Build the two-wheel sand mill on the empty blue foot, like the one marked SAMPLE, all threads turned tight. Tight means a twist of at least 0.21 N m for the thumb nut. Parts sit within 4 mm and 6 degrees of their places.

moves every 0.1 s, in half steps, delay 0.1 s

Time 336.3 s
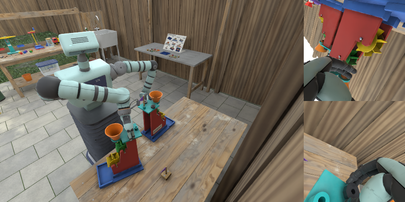C536 R468637371500600500521500402020t505523604i521553605m505558606e397564371 L502670494585463463540499592075t513504604i520417606m505417606e494615547

hold
Rt511521493i498492497m500486494
Rt503507499i499497500m500495499
R497496501500500500500t499499500i499500500m500501500
R496496499500498500500t499499500i499501500
Rt500498500i499502500m500502500
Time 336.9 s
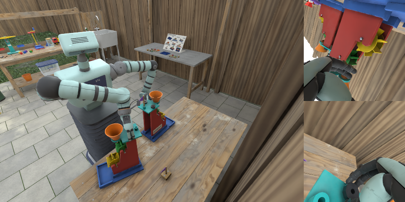C536 R468637371500600499523499403023t505521604i521555605m505560606e397564371 L502670494585463463540499592075t513504604i520417606m505417606e494615547

Rt501498500i500502500m500502500
Rt502494500i500505500m500505499
Rt504491500i500510500m500507499
Rt505493500i499511499m500505499
Rt505496501i499506500
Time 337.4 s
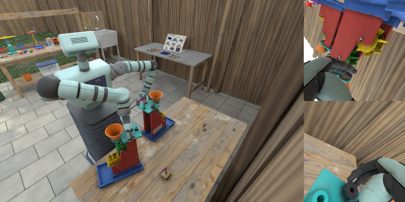C536 R468637371500600499522499403039t509514604i521565605m505566605e397564371 L502670494585463463540499592075t513504604i520417606m505417606e494615547

Ri499501500m501500500
R497498501501482498500t503506501i499495501m501495500
R497498501500442500500
R496496499500426500500t501506500i500495500m500495500
R494496498500454500500t500506500i500494500m500495500
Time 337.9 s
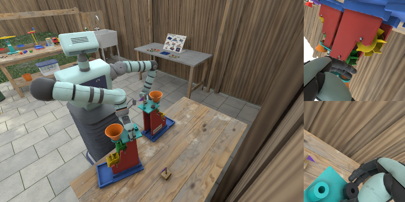C536 R468637371500600500557499418031t513518605i520562606m506561605e390564365 L502670494585463463540499592075t513504604i520417606m505417606e494615547

Rt500505500i500494500m500495500
Rt500505500i500494500m500495500
R498498503t500501500i500494500m500495500
Rt501509498i499496499m500496499
Rt502520493i499492497m499492496
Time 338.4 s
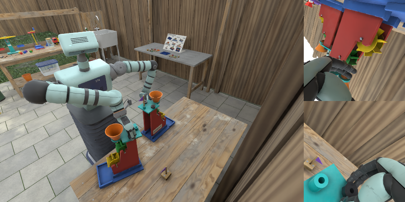C536 R468637371500600500559500419023t513522605i520556606m506557606e389564364 L502670494585463463540499592075t513504604i520417606m505417606e494615547

Rt504530488i498487495m499487494
Rt503527488
R497496501t503527489i498486495m500485494
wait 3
R497496501501502498500
hold
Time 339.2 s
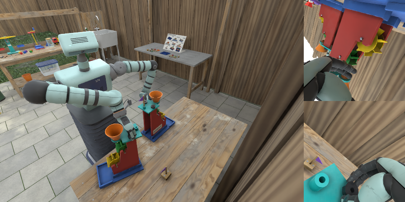C536 R468637371501600500558500419020t513524604i521556605m506557605e389565364 L502670494585463463540499592075t513504604i520417606m505417606e494615547

R497496501500500500500
hold
hold
R497496501500522500500
R497496501500544500500
R497496501500552500500
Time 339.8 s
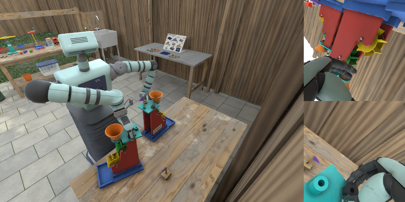C536 R468637371500600500544500410020t510524604i521555605m507558605e392564367 L502670494585463463540499592075t513504604i520417606m505417606e494615547

R497496501500550500500
R496496499500532500500t509527489i497488496m498483493
R496496499500512500500
Rt514526490i497489497
hold
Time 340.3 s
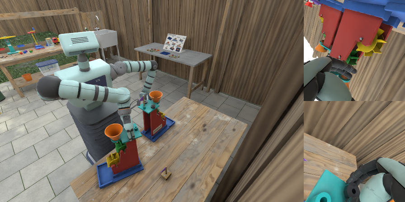C536 R468637371500600500522500402019t506524604i521553605m507559605e397564371 L502670494585463463540499592075t513504604i520417606m505417606e494615547

R496496499500502500500t515527489
R496498499500516500500
R496498499500528500500
R497496501500522500500t515528489
hold
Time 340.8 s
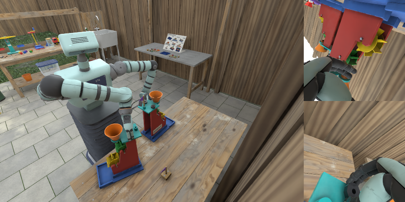C536 R468637371500600500509500400020t507524604i520553605m507559605e399564373 L502670494585463463540499592075t513504604i520417606m505417606e494615547

Rt516528488m497481492
hold
R494496501500504500500
R496498499500516500500
R496498499500530500500
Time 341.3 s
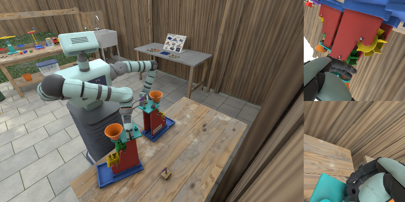C536 R468637371500600500504500400020t510524604i521554605m504559605e400564374 L502670494585463463540499592075t513504604i520417606m505417606e494615547

R496496499500524500500t514528488m501483493
hold
hold
R494496501501496498500t501519492m500485494
R496496502501490498500t496494503i501502501m499502501
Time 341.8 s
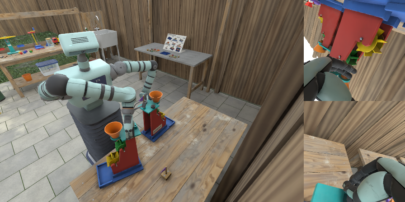C536 R468637371501600500496500400000t524542598i518547603m504547601e402565375 L502670494585463463540499592075t513504604i520417606m505417606e494615547

R499496502500484500500t495484506i502505502m500511504
R499496502500482500500t496484505i502506501m500512503
R496494502500488500500t496485504i501505500m500510502
R494492501t497488503i500504500m499506501
R494480501t497486502i500507500m500506500
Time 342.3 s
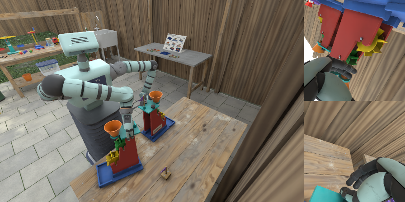C536 R468636371500600500506500400015t521530602i520553604m504560605e400564374 L502670494585463463540499592075t513504604i520417606m505417606e494615547

R494468501t494480502i500511501m500509500
R494458501t491480501i500510501m501506500
R496452502t491486501m501502501
R497450501t496498500i500503500m501499500
R498454499t499503500
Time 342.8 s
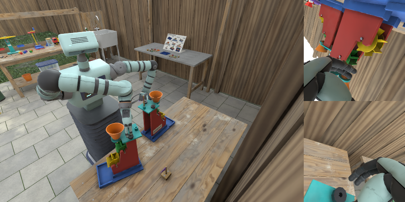C536 R468625371500600500506500400045t512508604i520565605m505567606e397558376 L502670494585463463540499592075t513504604i520417606m505417606e494615547

R497472498
hold
R497496501
Rt500501500
R496496502500498500500
R489494512498488499500
